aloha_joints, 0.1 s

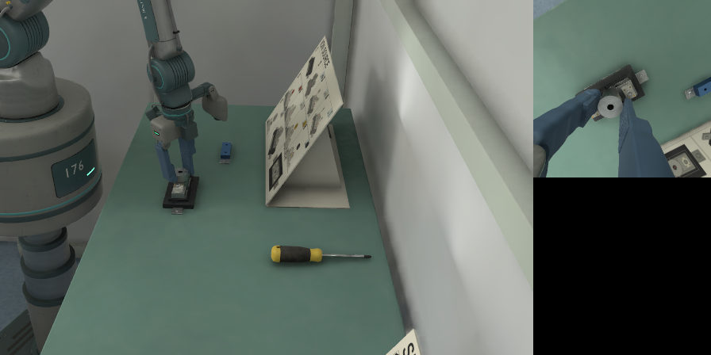R joints -11 33 136 33 9 0, 400 95 883, 4 9 -99, 35 93 10, 35. Torso joints 246. Camera 1051 -894 1601, -35 77 -53, 90 43 3
[-0.196, 0.576, 2.372, 0.569, 0.158, -0.002, 0.39, 0.246]

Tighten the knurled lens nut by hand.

[-0.195, 0.577, 2.370, 0.558, 0.160, 0.008, 0.55, 0.246]
